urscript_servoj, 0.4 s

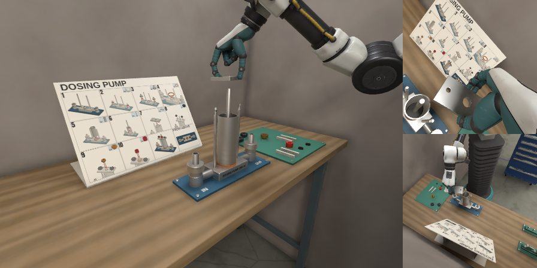R joints 34 33 95 21 -96 21, 536 -451 1100, -4 4 -100, 92 -39 -5, 52, tips 15 13 124, 24 80 125, 6 80 125, -10 43 56, -22 42 51. Torso joints 443. Base. Camera 542 182 1133, 11 -94 -33, -99 -12 -1
servoj([0.5989, 0.5794, 1.6538, 0.3716, -1.6804, 0.3731])
rq_move(117)
set_thumb([0.015, 0.013, 0.124])
set_index([0.024, 0.080, 0.125])
set_middle([0.006, 0.080, 0.125])
set_ring([-0.010, 0.043, 0.056])
set_little([-0.022, 0.042, 0.051])
set_torso([0.443])
set_base([0.000, 0.000, 0.0000])

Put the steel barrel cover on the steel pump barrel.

servoj([0.6286, 0.2489, 1.7160, -0.1664, -1.8203, 0.5576])
rq_move(157)
set_thumb([0.017, 0.044, 0.117])
set_index([0.022, 0.064, 0.123])
set_middle([0.006, 0.065, 0.121])
set_base([0.000, 0.000, -0.0002])
